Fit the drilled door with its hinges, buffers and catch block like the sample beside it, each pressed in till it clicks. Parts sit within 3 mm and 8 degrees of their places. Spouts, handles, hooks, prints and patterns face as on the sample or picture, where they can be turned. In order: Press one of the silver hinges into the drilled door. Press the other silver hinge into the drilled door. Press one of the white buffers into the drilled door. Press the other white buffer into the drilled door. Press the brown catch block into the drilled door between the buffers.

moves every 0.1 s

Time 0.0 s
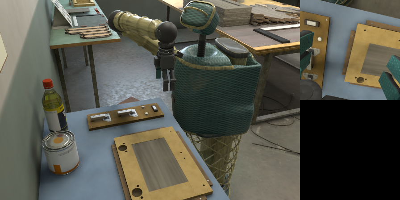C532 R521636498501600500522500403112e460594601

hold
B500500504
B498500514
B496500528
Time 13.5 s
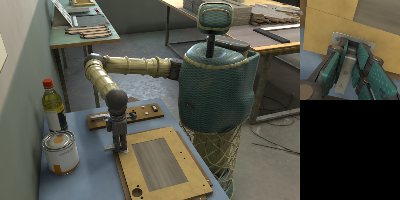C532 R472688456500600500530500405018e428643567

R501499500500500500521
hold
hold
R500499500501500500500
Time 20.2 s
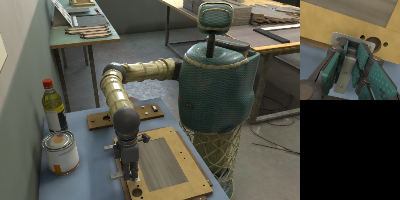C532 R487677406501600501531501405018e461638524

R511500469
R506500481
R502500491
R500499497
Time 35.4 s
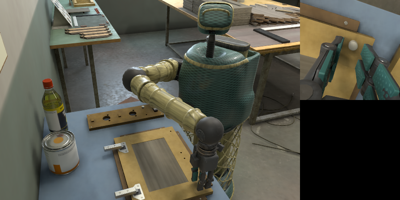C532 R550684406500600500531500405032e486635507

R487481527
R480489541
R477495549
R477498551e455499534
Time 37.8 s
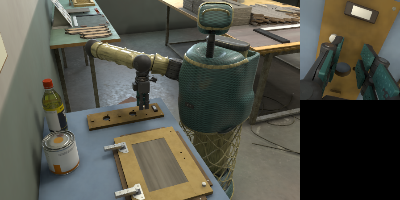C532 R494682530500600499531499405032e418640622

R491503520
R496502510
R499501504
R500500501
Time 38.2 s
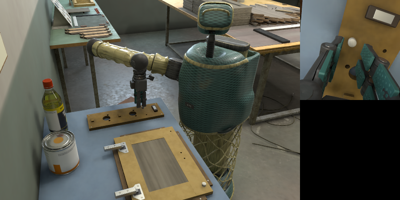C532 R491683536500600500531500405032e418642630

hold
hold
R501506500
R501511500
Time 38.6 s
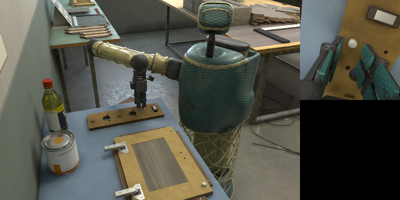C532 R491685536500600500531500405032e418642630

R500512500
R500510500e498507500
R500506500e498506500
Re499503500
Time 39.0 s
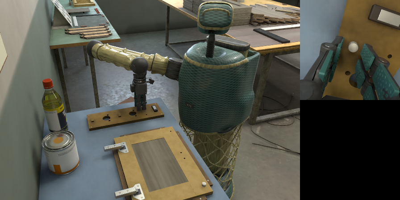C532 R491689536500600500531500405032e417645630

hold
hold
hold
R501500500500500500468
hold
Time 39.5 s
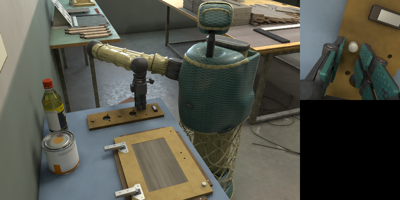C532 R491689536500600500531500405018e417645630

hold
hold
hold
hold
R500496499
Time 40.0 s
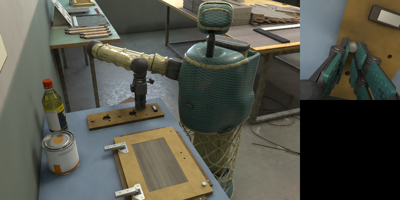C532 R491689536500600500531500405013e417645630

R500491499
R501485498
R504480495
R511478483
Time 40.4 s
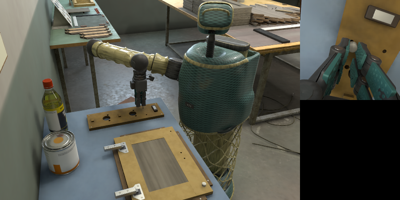C532 R491682535500600500531500405013e418642628

R519481470e503482458
R525490461e504484447
R527498458e506486444
R528501458499500500500e508488444
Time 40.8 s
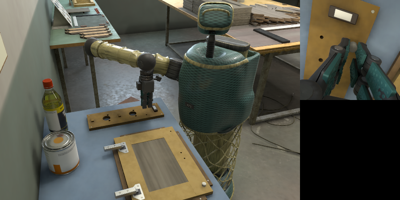C532 R501677520500600501531501405013e420634607

R528502457e510491446
R528502457e513492447
R528502457e515493449
R527502458e516494451
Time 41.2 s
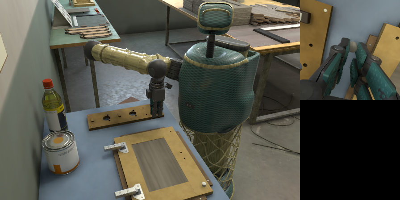C532 R513678501500600501531501405013e426630583

R525503460
R521502467
R516502475
R510501485
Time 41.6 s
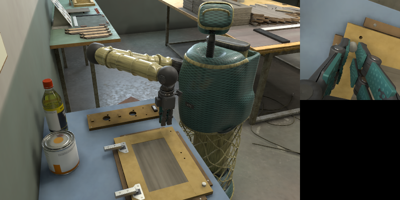C532 R523679487500600501530501405013e434627566

R505500493
R501500497
R500500499
hold
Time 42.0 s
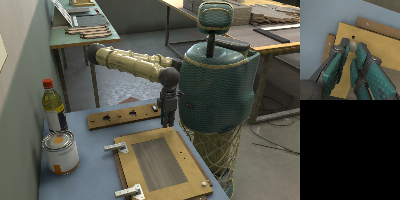C532 R524679485500600500531500405013e435627564

hold
R503506501
R505512501
R504516500
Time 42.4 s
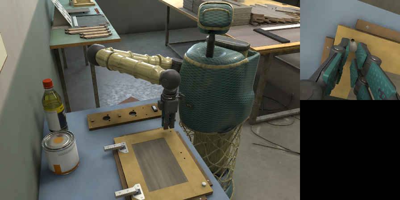C532 R525682485500600500531500405013e435628563

R502516500
R501513501
R501509500e497508499
R501505500
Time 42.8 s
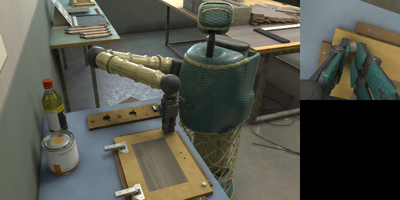C532 R525688485500600500530500405013e434631562

hold
hold
R500504500
R500507500
R501510500
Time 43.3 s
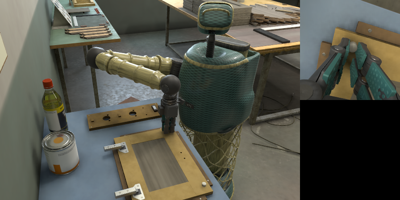C532 R525688485500600500530500405013e434632562

R501511500500500500500
hold
hold
R501507500
R501503500
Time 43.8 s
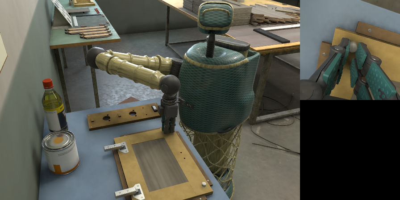C532 R525688485500600500530500405013e434632562

R501501500
R501499500
hold
R501498500
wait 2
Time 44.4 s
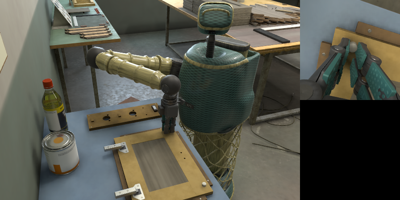C532 R525688485500600500530500405013e434632562

R500499500500500500540
R500499500500500500540
R500497500500500500540
R500494501500500500540
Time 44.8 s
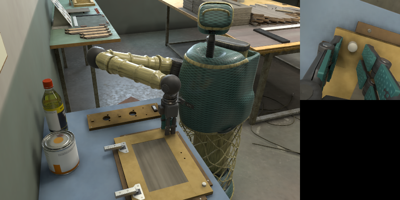C532 R525687485500600500530500405050e434631562

R499487503500500500521
R497481508
R492482522
R486487536e486499534
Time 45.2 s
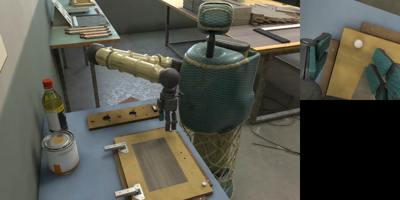C532 R524681489500600500530500405071e433628568

R483494544
R482500546500501500500
R482503547
R482504547e485510549
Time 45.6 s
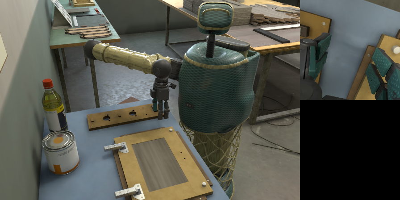C532 R516680509500600499530499404071e425629588

R482505546e486513549
R483506544
R486506536
R490504527
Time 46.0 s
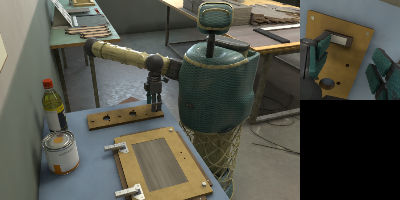C532 R508682528500600499530499405071e420634609

R494503516
R497502508501501500500
hold
hold
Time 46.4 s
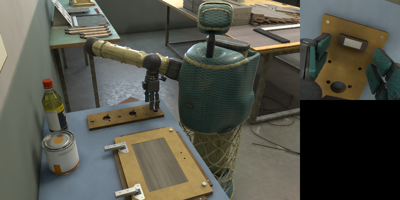C532 R507683532500600500529500404071e419635615

hold
hold
R501506500500499500500
R501512499
R500514499500499500500
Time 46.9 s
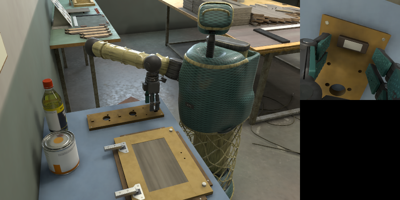C532 R507685532500600500530500405071e419636614

R500511499
R501506500
hold
hold
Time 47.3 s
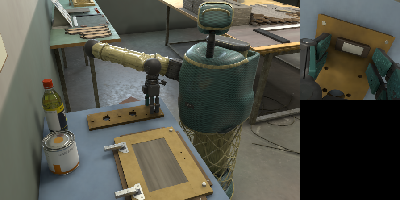C532 R507689532500600500530500405071e419638614

hold
R500500500500500500460
R500500500500500500460
R500500500500500500460
R501500500500500500460
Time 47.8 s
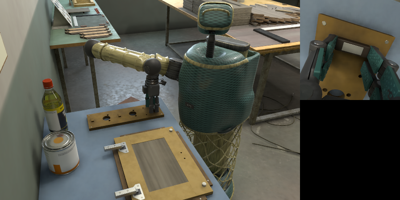C532 R507689532500600500530500405052e419638614

R501500500500500500490
R500500500500500500490
R500500500500500500490e500503498
hold
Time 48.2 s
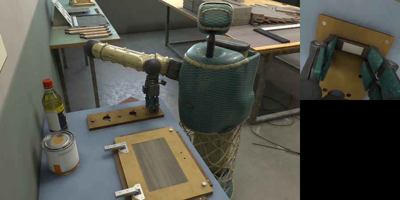C532 R507689532500600500530500405052e419639614

hold
hold
hold
R500496500
R501490499
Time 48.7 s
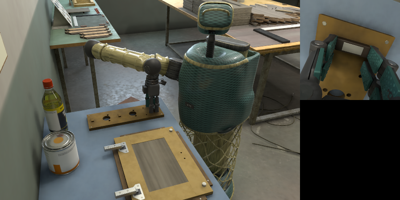C532 R507688532500600500530500405052e419638614

R502482496
R503477491
R507478475
R512483460e509487454
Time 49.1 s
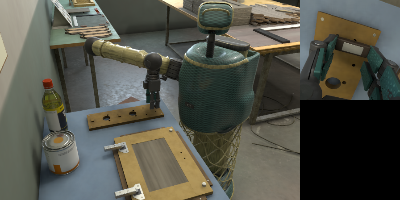C532 R508679527500600499530499405052e421633609

R516492450
R516499448
R516501449
R516502449e515497450
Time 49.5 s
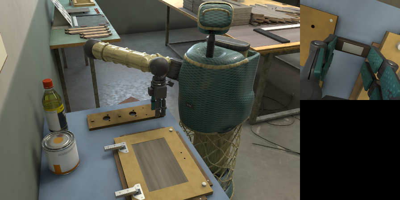C532 R515677505500600501530501405052e426628585

R517502448e517499450
R516502448e518500453
R516502448
R516502448
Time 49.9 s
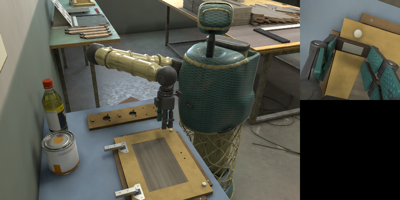C532 R522678482500600501530501405052e435628564

R516501448499500500500
R516501448
R516502449
R515502450e525505462
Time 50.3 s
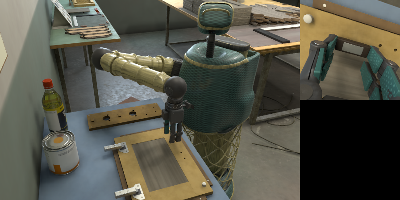C532 R529679460500600501530501405052e446627545

R513501457
R510501467
R506501480
R503500490
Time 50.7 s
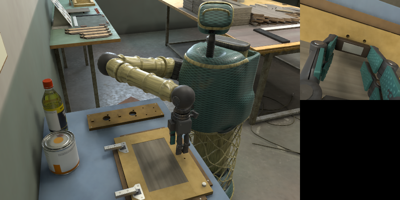C532 R534679445500600500530500405052e454629534

R500500496
hold
hold
hold
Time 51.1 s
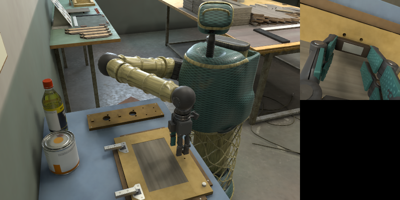C532 R534679444500600500530500405052e455629534

R502506501
R504512501
R504516501
R503515500
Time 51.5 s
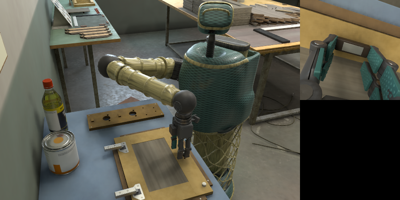C532 R535684444500600500530500405052e455631533

R501513500
R501510500
hold
hold
R500501500
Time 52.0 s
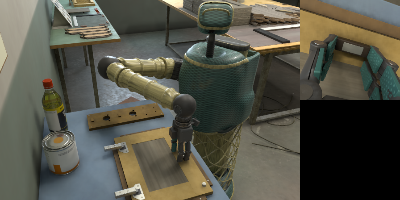C532 R535688444500600500530500405052e454632533

hold
R500502500
R501507500
R501512500
R501516500
R501519500
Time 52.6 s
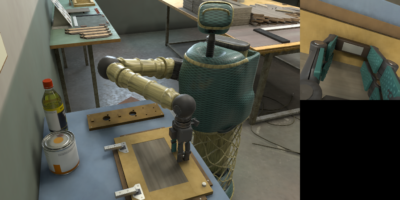C532 R535688444500600499530499405052e454633533

hold
hold
R501512500
R501505500
R501501500
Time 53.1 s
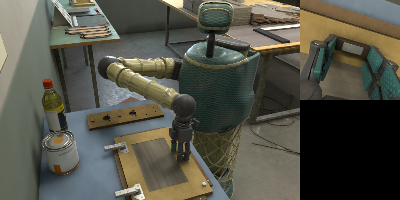C532 R535688444500600500530500405052e454633533

R501499500
hold
R501498500
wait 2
R501499500500500500540
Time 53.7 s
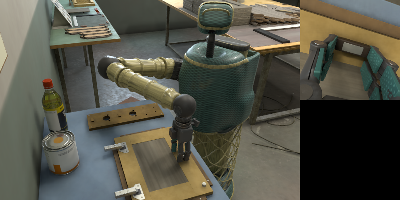C532 R535688444500600500530500405052e454632533

R501499500500500500540
R500498500501500500540
R500495500501500500532
R500487501
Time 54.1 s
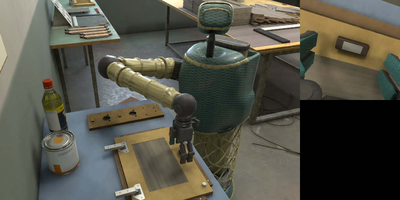C532 R536686444500600500530500405112e455632532

R501478501
R503468500
R505459501e507484502
R506454502
